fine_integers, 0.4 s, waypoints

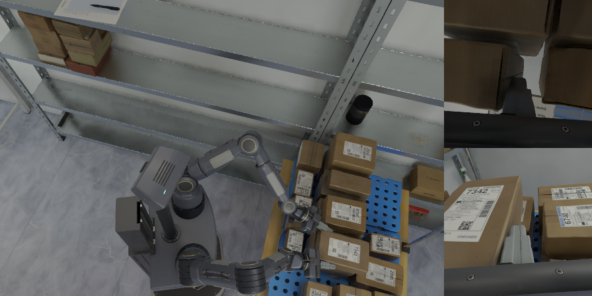R 636 -247 1068, 92 -18 -34, -22 -97 -6, 0. L 665 -99 1068, 80 -50 -34, 52 85 -6, 0. Base. Camera 115 -469 2583, 8 48 -87, 99 -12 2
63560,-24683,106818,24861,-3211,17582,0,66484,-9887,106833,4779,18760,-4233,0,0,0,0

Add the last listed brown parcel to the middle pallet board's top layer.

63618,-23317,105947,25080,-3009,17763,114,65947,-11147,105989,4991,18650,-4513,43,3,-3,0
